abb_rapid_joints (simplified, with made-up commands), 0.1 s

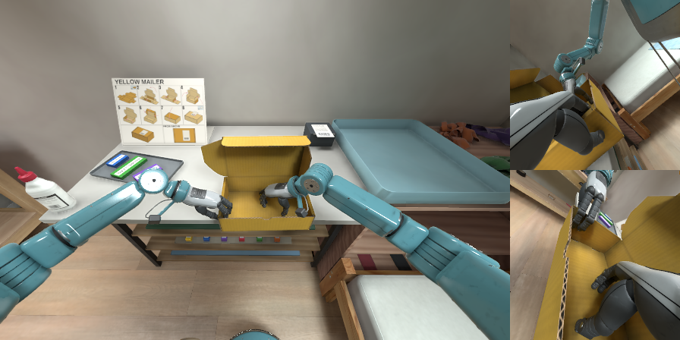R joints 51 29 -57 95 56 -62 -6, 494 -68 916, 1 0 -100, 55 84 0, 61, tips 15 9 124, 21 82 125, 4 87 125. L joints 46 43 -52 97 100 -59 -58, 439 111 947, 2 -29 -96, -5 96 -29, 5, tips 16 -40 121, 21 -59 124, 4 -61 123. Torso joints 365. Base. Head 0 42. Camera 131 0 1428, 74 0 -67, 0 -100 0
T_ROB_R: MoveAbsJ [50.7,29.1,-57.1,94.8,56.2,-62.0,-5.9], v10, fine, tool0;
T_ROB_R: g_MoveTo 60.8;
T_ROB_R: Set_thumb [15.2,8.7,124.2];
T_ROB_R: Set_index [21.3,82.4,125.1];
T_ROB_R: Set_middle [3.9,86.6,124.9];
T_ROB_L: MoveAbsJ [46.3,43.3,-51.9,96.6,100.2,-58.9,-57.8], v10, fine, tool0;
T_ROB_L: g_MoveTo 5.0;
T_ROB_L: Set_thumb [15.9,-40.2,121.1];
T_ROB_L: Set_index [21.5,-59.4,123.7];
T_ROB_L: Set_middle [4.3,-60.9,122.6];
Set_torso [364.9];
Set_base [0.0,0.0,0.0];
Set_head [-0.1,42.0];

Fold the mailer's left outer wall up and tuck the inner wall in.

T_ROB_R: MoveAbsJ [50.5,28.7,-57.6,93.4,56.1,-62.2,-6.3], v80, fine, tool0;
T_ROB_R: g_MoveTo 64.2;
T_ROB_R: Set_thumb [15.3,7.7,124.3];
T_ROB_R: Set_index [21.3,86.7,125.3];
T_ROB_R: Set_middle [3.7,86.0,125.1];
T_ROB_L: MoveAbsJ [48.2,42.0,-54.3,96.3,96.4,-59.8,-54.3], v100, fine, tool0;
T_ROB_L: g_MoveTo 0.0;
T_ROB_L: Set_thumb [17.7,-58.8,113.6];
T_ROB_L: Set_index [20.3,-43.3,116.9];
T_ROB_L: Set_middle [4.5,-53.1,118.6];
Set_base [0.1,0.0,0.0];
Set_head [0.1,42.1];
